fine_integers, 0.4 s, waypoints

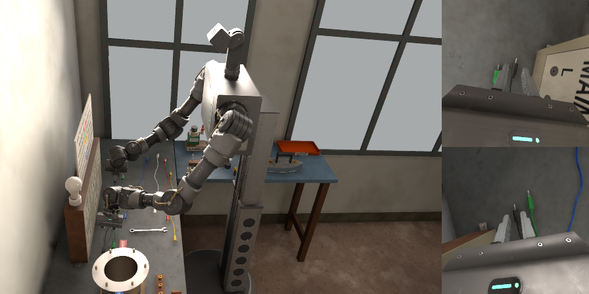R 544 -252 50, 8 -45 -89, -100 1 -10, 22. L 555 234 50, 16 45 -88, 99 -3 17, 28. Base. Camera 401 1463 1317, -20 -83 -52, -98 16 12
54424,-25199,5049,19690,-20252,5684,2191,55517,23438,5037,-20103,-20320,-6622,2775,0,0,0

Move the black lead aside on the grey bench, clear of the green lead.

54500,-25309,1801,19406,-20171,5478,2191,55333,23413,1880,-19980,-20009,-5909,2775,2,0,-1
